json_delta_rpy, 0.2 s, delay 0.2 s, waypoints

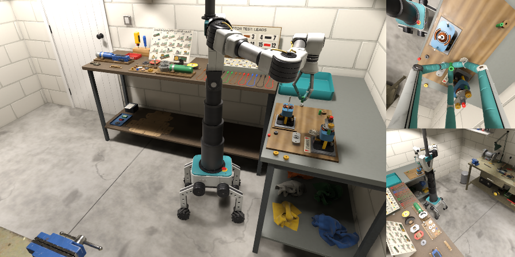R 474 -191 1049, 1 0 -100, 96 -27 1, 8, tips 0 -9 199, 10 6 199, -9 5 199. Base. Camera 22 -1445 1658, -9 83 -54, 100 9 -2

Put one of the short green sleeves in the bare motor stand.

{"arm": {"position": {"x": -54.8, "y": 29.2, "z": -10.0}, "rotation": {"roll": 0.2, "pitch": 0.7, "yaw": -0.1}, "grip": 0.00, "thumb": {"thumb_x": 0.0, "thumb_y": 8.3, "thumb_z": -2.9}, "index": {"index_x": -14.3, "index_y": -8.1, "index_z": -6.0}, "middle": {"middle_x": 12.4, "middle_y": -6.2, "middle_z": -4.9}}, "base": {"forward": 0.0, "left": 0.5, "turn_left": 0.0}}
